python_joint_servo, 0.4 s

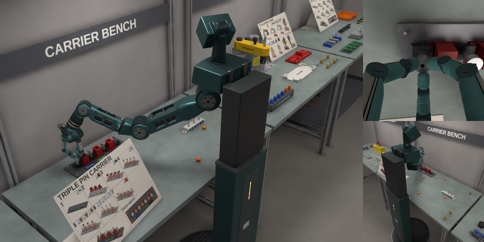R joints -42 55 64 14 -82 161, 516 426 86, -1 0 -100, -44 -90 1, 14, tips 0 -16 152, 13 8 152, -13 8 152. Torso joints 630. Base. Camera -882 1165 1174, 59 -62 -52, -73 -69 -1
arm.servo_j([-0.728, 0.967, 1.113, 0.250, -1.433, 2.806])
arm.gripper.move(0.014)
arm.move_thumb(0.000, -0.016, 0.152)
arm.move_index(0.013, 0.008, 0.152)
arm.move_middle(-0.013, 0.008, 0.152)
torso.move(0.630)
base.move(0.000, 0.000, 0.000)

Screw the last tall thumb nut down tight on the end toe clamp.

arm.servo_j([-0.679, 1.052, 0.942, 0.555, -1.552, 2.295])
arm.move_thumb(0.000, -0.015, 0.153)
arm.move_index(0.014, 0.007, 0.153)
arm.move_middle(-0.013, 0.008, 0.153)
